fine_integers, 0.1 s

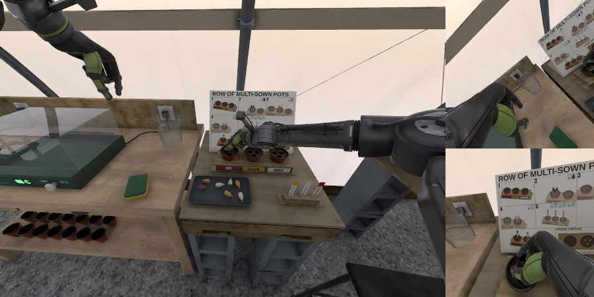R 636 12 97, 13 67 -73, 98 -18 1, 10, tips 15 29 125, 15 65 125, 6 44 72, -10 41 64, -22 39 59. L 508 323 349, 0 0 -100, -100 0 0, 12, tips 15 -28 125, 15 -66 125, 6 -44 74, -10 -40 66, -22 -39 59. Base. Camera 113 5 461, 81 5 -59, 6 -100 0
63584,1177,9741,-19553,-16399,-7895,1037,1519,2903,12462,1523,6497,12538,605,4384,7170,-981,4142,6428,-2161,3905,5891,50825,32277,34894,22198,-22197,-12,1187,1482,-2772,12460,1531,-6556,12549,629,-4362,7431,-1014,-4042,6570,-2176,-3937,5940,0,0,0

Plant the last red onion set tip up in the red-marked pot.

62813,1468,11250,-19244,-16705,-7717,1170,1519,2804,12461,1515,6535,12534,613,4383,7370,-981,4093,6484,-2142,3887,5950,50822,32313,34855,22198,-22192,-9,1196,1482,-2763,12461,1443,-6631,12544,624,-4359,7437,-1018,-4045,6581,-2151,-3938,5945,-11,20,1
